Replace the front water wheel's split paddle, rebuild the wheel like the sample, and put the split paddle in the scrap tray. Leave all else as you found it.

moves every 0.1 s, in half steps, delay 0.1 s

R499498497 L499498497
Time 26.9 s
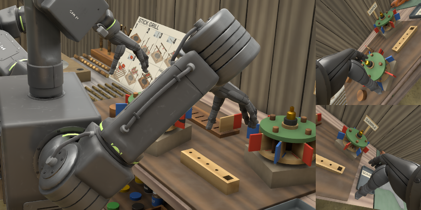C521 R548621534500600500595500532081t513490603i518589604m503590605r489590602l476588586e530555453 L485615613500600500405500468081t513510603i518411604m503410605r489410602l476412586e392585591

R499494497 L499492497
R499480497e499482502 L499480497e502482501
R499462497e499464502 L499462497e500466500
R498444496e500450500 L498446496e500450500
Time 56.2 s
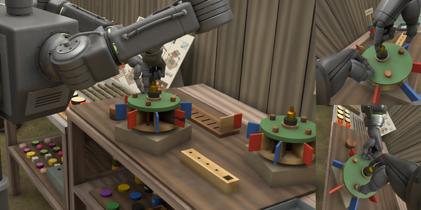C521 R499630622498599488517512598044t512502604i514580605m505537562r492534555l482533550e532556543 L497641643502591458400501498000t517467603i514455603m506463560r492466554l482467548e405581683

R510500471500514500500i499495500
R522500478500516500500
R529500489500516500500
R532500505500516500500i499502500
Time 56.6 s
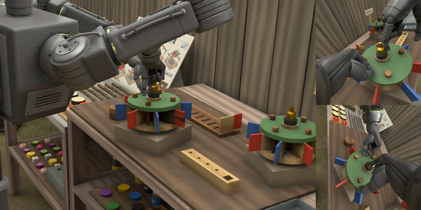C521 R500630617497599489525512596041t512502604i513574605m505537562r492534555l482533550e532555540 L497641643502591458400501498000t516467603i514455603m506463560r492466554l482467548e405581683

R528500519500516500500
R514500531498516499500i500503500
R497500537498516499500
R480500535500514500500
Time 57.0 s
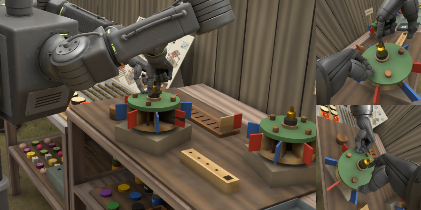C521 R504630619496599489534512593041t512502604i512575606m505537562r492534555l482533550e532556541 L497641643502591458400501498000t516467603i514455603m506463560r492466554l482467548e404581683

R469500526502514501500i501502500
R464500514500514500500
R461500503500514500500i502497500
R467500490500514500500e487486523
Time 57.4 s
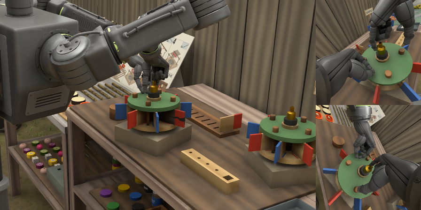C521 R501630624495599489543512590044t512502604i512581605m505537562r492534555l482533550e530555548 L497641643502591458400501498000t517467603i514455603m506463560r492466554l482467548e405581683

R473500482500516500500i501494501
R483500474500516500500i500494501
R495500469500516500500i499494501
R508500470500516500500
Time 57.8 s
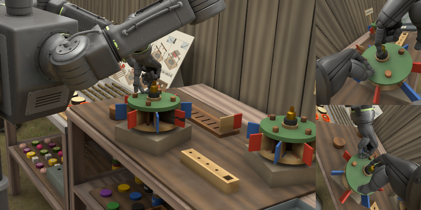C521 R495630622494599490551512585043t512502604i514577605m505537562r492534555l482533550e529553551 L497641643502591458400501498000t517467603i514454603m506463560r492466554l482467548e405581683

R521500475500516500500
R529500489500514500500i499501500
R534500501500514500500i499502500
R527502518504514498500
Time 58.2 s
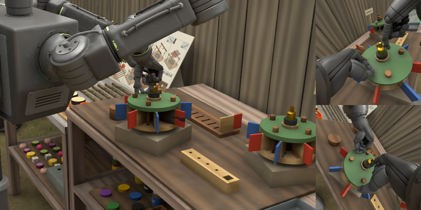C521 R498630618493599491558512580041t512502604i513574606m505537562r492534555l482533550e530553548 L497641643502591458400501498000t517467603i514455603m506463560r492466554l482467548e405581683

R518504533508516493500i500502499
R511510553513516489500
R512512563515514486500i501502500e484508560
R509510549511510488500
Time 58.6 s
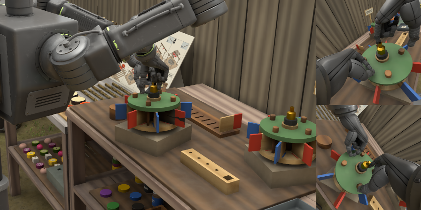C521 R502631623495600495566507575042t512502604i512576605m505537562r492534555l482533550e529554551 L497641643502591458400501498000t516467603i514455603m506463560r492466554l482467548e404581683

R506506526
hold
hold
hold
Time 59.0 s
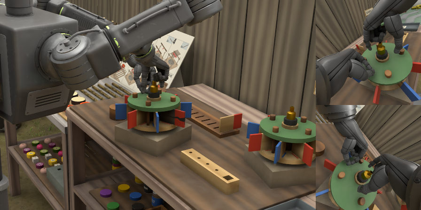C521 R503632629500600500569500572042t512502604i513577606m505537562r492534555l482533550e527555557 L497641643502591458400501498000t517467603i514455603m506463560r492466554l482467548e405581683

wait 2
R475494491491500511500
R455488481483500518500
R448488477483500518500
R458494476
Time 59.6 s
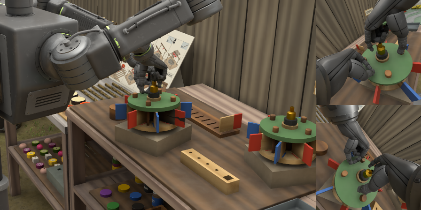C521 R500631628496600496569506572042t512502604i513577606m505537562r492534555l482533550e527554558 L497641643502591458400501498000t517467603i514455603m506463560r492466554l482467548e405581683

R473498475i500499500
R483500469i499497500e498490492
R497500466i498496500
R508500466i498497500
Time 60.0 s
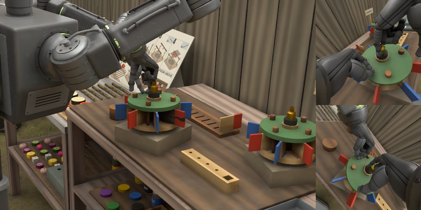C521 R494631624492599491569512572043t512502604i514578605m505537562r492534555l482533550e526553558 L497641643502591458400501498000t517467603i514455603m506463560r492466554l482467548e405581683

R524500470i497496500
R534500480i498499500
R537500496
R535500511i500502500
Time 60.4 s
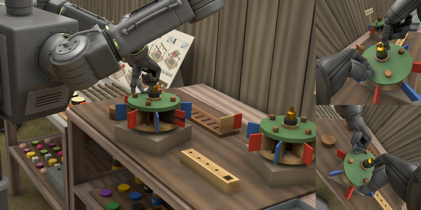C521 R496631619492599492569512572041t512502604i512574605m505537562r492534555l482533550e528553552 L497641643502591458400501498000t517467603i514454603m506463560r492466554l482467548e405581683

R523500525i501502500
R509500533
R493500533
R481500528
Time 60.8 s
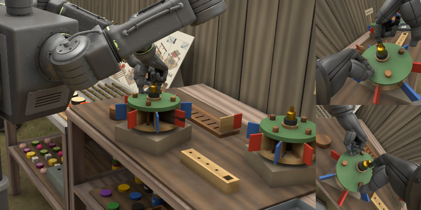C521 R501631622491599491569512571042t512502604i511576605m505537562r492534555l482533550e529554552 L497641643502591458400501498000t516467603i514455603m506463560r492466554l482467548e405581683

R473500519i502499500
R469500510i503496501
R470500496i502494501e488492516
R471500486i501493501e491490508
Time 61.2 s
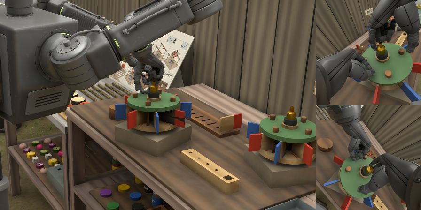C521 R497631626492599491569512571045t512502604i513581605m505537562r492534555l482533550e527554558 L497641643502591458400501498000t517467603i514455603m506463560r492466554l482467548e405581683

R478500474i500492501
R488500468i499492501
R504500465i499495500
R518500469i499498500
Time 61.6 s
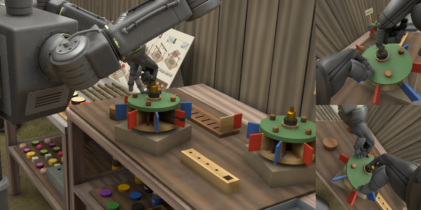C521 R494630623492599491569512572041t512502604i514574606m505537562r492534555l482533550e526552557 L497641643502591458400501498000t517467603i514455603m506463560r492466554l482467548e405581683

R529500478i499502500
R536500490i499504500
R534500508
R528500523
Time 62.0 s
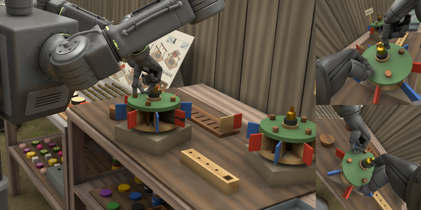C521 R498630619492599491569512572041t512502604i513574606m505537562r492534555l482533550e529553551 L497641643502591458400501498000t517467603i514455603m506463560r492466554l482467548e405581683

R513502530i500502499
R499500534i500502499e490500529
R485500530i501502500e486494533
R474500524i502501500
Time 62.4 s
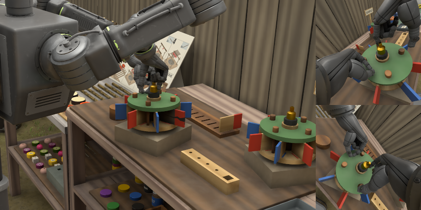C521 R501631623491599491569512571042t512502604i511576605m505537562r492534555l482533550e529554553 L497641643502591458400501498000t517467603i514455603m506463560r492466554l482467548e404581683

R470500513i503498501
R468500500
R472500489i501494501
R478500478i500493501
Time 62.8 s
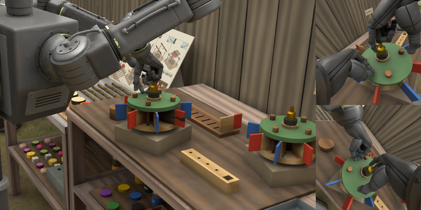C521 R497631626492599491569512571045t512502604i514581605m505537562r492534555l482533550e526553558 L497641643502591458400501498000t517467603i514455603m506463560r492466554l482467548e405581683

R489500471i499493501
R498500467i499495500
R514500467
R525500473i498499500
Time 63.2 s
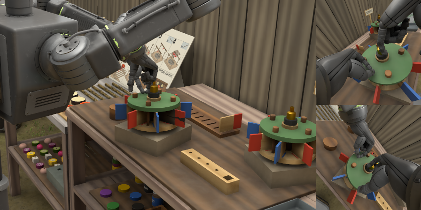C521 R494631622492599491569512572042t512502604i515575606m505537562r492534555l482533550e527552556 L497641643502591458400501498000t517467603i514455603m506463560r492466554l482467548e405581683

R534500485i499502500
R537500500i499503500
R529500517502500497500
R521504531507500492500e495500516
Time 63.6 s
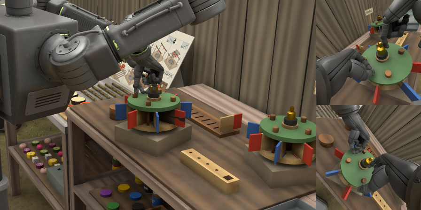C521 R499630619492599491569512572041t512502604i513574606m505537562r492534555l482533550e529553551 L497641643502591458400501498000t517467603i514455603m506463560r492466554l482467548e404581683

R516508548512500486500i500502500
R517512558515500486500
R513510546513500489500i501501500
hold
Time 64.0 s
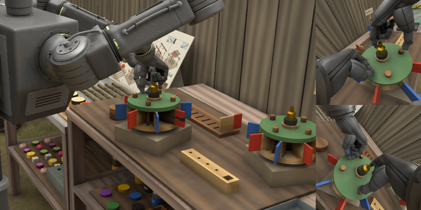C521 R502632626498600497569504572043t512502604i512577605m505537562r492534555l482533550e528554555 L497641643502591458400501498000t517467603i514455603m506463560r492466554l482467548e405581683

Ri500499500
R500500500501500498500
hold
hold
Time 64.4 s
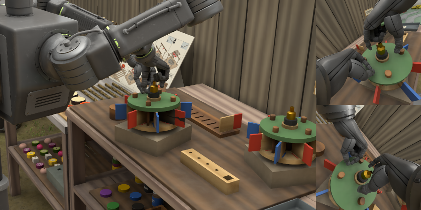C521 R503632629500600500569500572042t512502604i513577605m505537562r492534555l482533550e528555557 L497641643502591458400501498000t517467603i514455603m506463560r492466554l482467548e405581683

R500498500t500502500i500498500
Rt500505500i500496500
Ri500496500
Rt500504500i500496500
Rt500504500i500496500
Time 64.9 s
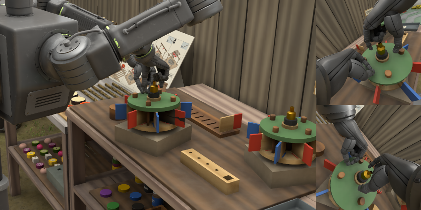C521 R503632629500600500569500572037t512506604i513573605m505537562r492534555l482533550e527555557 L497641643502591458400501498000t517467603i514455603m506463560r492466554l482467548e405581683

Ri500496500
Rt500504500i500495500
Rt500504500i500495500
Rt500504500i500495500
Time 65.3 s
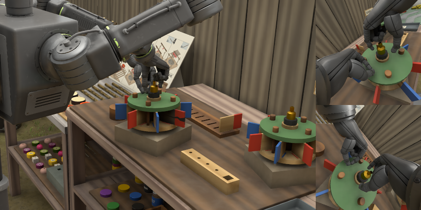C521 R503632629500600500569500572031t512509604i513568605m505537562r492534555l482533550e527555557 L497641643502591458400501498000t517467603i514455603m506463560r492466554l482467548e405581683

Rt500504500i500495500
Rt500504500i500495500
Rt500504500i500494500
Rt500504500i500494500
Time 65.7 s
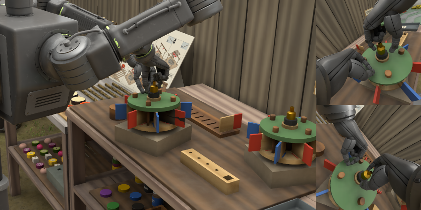C521 R503632629500600500569500572023t512514604i513562606m505537562r492534555l482533550e527555557 L497641643502591458400501498000t517467603i514455603m506463560r492466554l482467548e405581683

Rt500504500i500494500
Rt500504500i500499500
R501502498500492500500t500504500
R501502498500454500500t500504500
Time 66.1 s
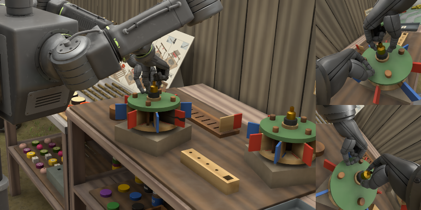C521 R503632629500600500569500572016t513519604i512558606m505537562r492534555l482533550e528555557 L497641643502591458400501498000t517467603i514455603m506463560r492466554l482467548e405581683

R501502498499410502500t500505500e525508436
R501502498499380502500t500505500
R499502497499370502500t500504500
R500500500502380501500t500504500
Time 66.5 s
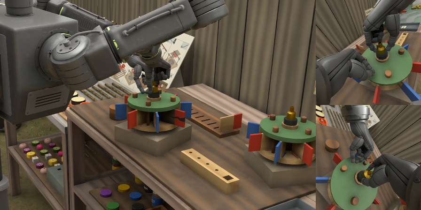C521 R503632629500600499534501594011t513524605i513558606m506537562r492534555l482533550e531556549 L497641643502591458400501498000t517467603i514455603m506463560r492466554l482467548e405581683

R501498503503394499500t500504500e519540474
R501498505504406500500t500501499i501495499e535588476
R501496503502430501500t500508498i501490498m499500500r500500499e535598479
R502494501501460503500t500514495i502486496m500500497r500500497l500500498
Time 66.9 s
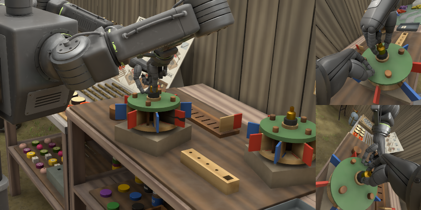C521 R503632629501600499469501595011t514524605i513558606m506537561r492534555l482533550e534561543 L497641643502591458400501498000t517467603i514455603m506463560r492466554l482467548e405581683

R500490500t500517495i502486496l501500498
R500486500i502486496
R500486500t499516495m500500497r500500498l501500498
Rr500500498
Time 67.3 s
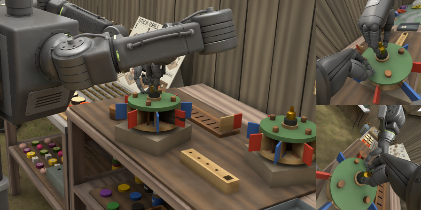C521 R503631629500600500453500588008t515525605i513555605m505537559r492534552l483533548e536569541 L497641643502591458400501498000t517467603i514455603m506463560r492466554l482467548e404581683

R500492500i502485495m500500497r500500498l500500498
hold
Rm500500498r499500498l500500498
Rt499513496i501488496m500500498
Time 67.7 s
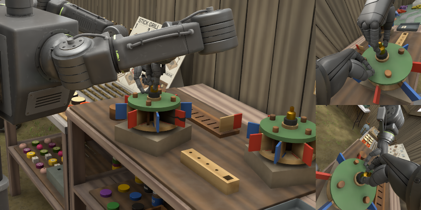C521 R503631629500600500453500588008t515526605i514555605m505537555r492534550l482533546e536569541 L497641643502591458400501498000t517467603i514454603m506463560r492466554l482467548e404581683

Rt499505499i500495499m500500499r500500499l500500499
R500492500t500499500i500501500m500500501r501500501l500500501
R502494501t500499500i500501500
Rt500499500i500502500r500500501
R500502500490500494500t500498500i500503500
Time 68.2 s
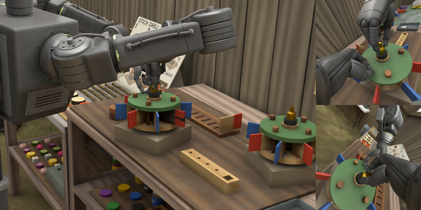C521 R503630629500600500453500588010t515524605i514556606m505537555r492534550l482533545e536568541 L497641643502591458400501498000t517467603i514454603m506463560r492466554l482467548e404581683

R501504498479500488500t499495500i500505500m500500501
R501502498479500488500t498488499i500509500m500500504r500500502l500500501
Rt498485500i500514500m500500505r500499502
R498500499495500497500t498483500i499516500m500500505r500499503l500500501
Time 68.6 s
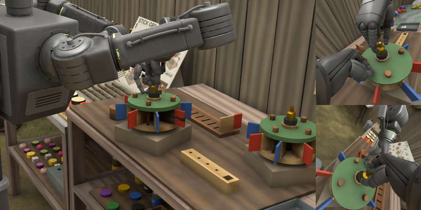C521 R504630629505600491453510588018t515519605i513562606m505537556r492534550l482533546e535566544 L497641643502591458400501498000t517467603i514454603m506463560r492466554l482467548e405581683

Rt499488500i499510500l500500501
Rm500500502l500500501
Rr499501502l500500503
hold
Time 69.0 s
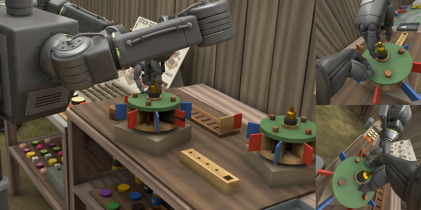C521 R504630629506599489453512588041t513503605i513576606m505537561r492533553l482533547e535565546 L497641643502591458400501498000t517467603i514454603m506463560r492466554l482467548e404581683

hold
Rr500500501
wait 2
R501502475500506500500
R500502452500512500500
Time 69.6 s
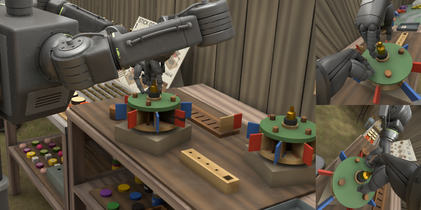C521 R504630629506599489453512588042t513502605i512576606m505537562r491534555l482533550e535565546 L497641643502591458400501498000t517467603i514454603m506463560r492466554l482467548e404581683

R499502442500516500500
R501500450500518500500
R508500463500520500500
R515500474500520500500
